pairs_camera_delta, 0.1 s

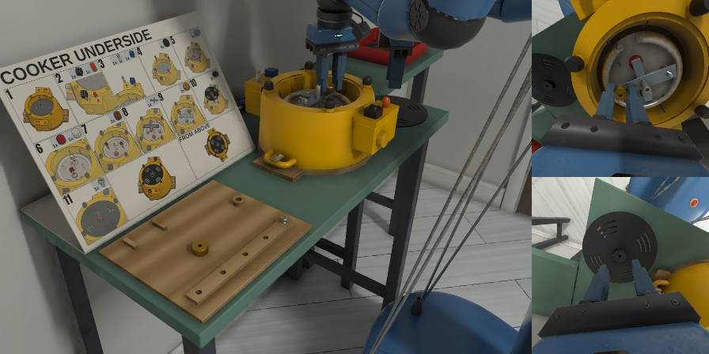R 300 -229 1180, 0 84 54, -12 54 -83, 42. L 131 -193 1043, 0 84 54, -95 17 -26, 23. Base. Camera 520, 0 -84 -54

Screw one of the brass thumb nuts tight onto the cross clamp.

L: position x=+0 y=+0 z=+0 rotation rx=+0.1 ry=+24.4 rz=+15.6 grip=-9 | base forward=+0 left=+0 turn_left=+0.0
